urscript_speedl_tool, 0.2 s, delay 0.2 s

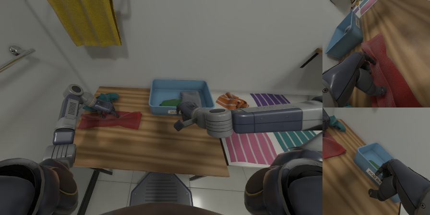R 93 448 286, -11 98 15, -26 -17 95, 28, tips 15 17 124, 15 76 125, 6 44 74, -10 40 66, -21 39 59. L -328 589 380, 1 100 0, -100 1 -3, 50, tips 15 -2 124, 15 -92 125, 6 -43 75, -10 -40 66, -21 -39 60. Base. Head 0 52. Camera 614, 0 79 61, 100 0 0

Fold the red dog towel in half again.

speedl(in_tool([0.000, 0.000, 0.000, 0.00, 0.00, 0.00]), a=5) # right
rq_move(181) # right
set_thumb([0.000, 0.000, 0.000]) # right
set_index([0.000, 0.000, 0.000]) # right
set_middle([0.000, 0.000, 0.000]) # right
set_ring([0.000, 0.000, 0.000]) # right
set_little([0.000, 0.000, 0.000]) # right
speedl(in_tool([0.000, 0.000, 0.000, 0.00, 0.00, 0.00]), a=5) # left
rq_move(197) # left
set_thumb([0.004, -0.067, -0.004]) # left
set_index([0.001, 0.063, -0.004]) # left
set_middle([0.000, 0.000, -0.010]) # left
set_ring([0.001, 0.000, -0.014]) # left
set_little([0.007, 0.000, -0.012]) # left
set_base([0.000, 0.000, 0.00])
set_head([0.00, 0.00])
